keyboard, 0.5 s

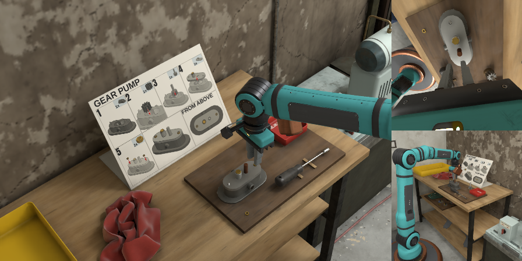R 97 1068 1006, 0 100 0, -57 0 82, 20. Camera 1190, -5 69 73, 100 7 0

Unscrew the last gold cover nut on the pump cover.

> d3 f1 w12 e12
